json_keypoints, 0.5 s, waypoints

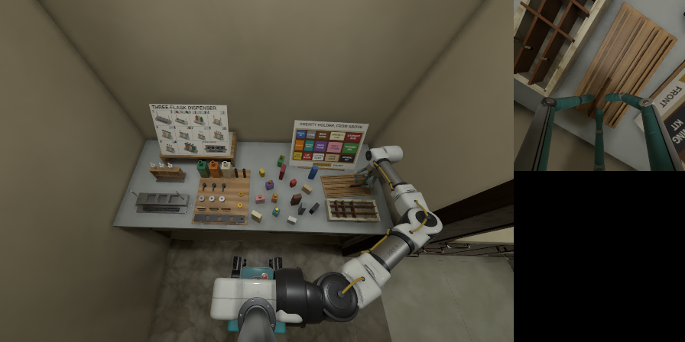R 585 -601 69, 0 0 -100, 100 9 0, 27, tips 0 -20 200, 17 10 200, -17 10 199. Base. Camera 53 -10 1102, 50 2 -87, 3 -100 -1
{"arm": {"points": [585.2, -600.4, 188.7, 561.7, -602.7, 68.8, 608.3, -598.7, 68.7], "thumb": [0.0, -19.9, 199.8], "index": [17.3, 9.7, 199.5], "middle": [-17.1, 9.7, 199.4]}, "base": [0.0, 0.0, 0.000]}

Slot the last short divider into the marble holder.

{"arm": {"points": [587.5, -599.3, 165.7, 574.0, -600.8, 45.7, 600.6, -598.5, 45.6], "thumb": [0.0, -7.6, 199.8], "index": [8.5, 4.5, 199.5], "middle": [-9.2, 5.7, 199.4]}, "base": [-0.1, -0.1, 0.000]}
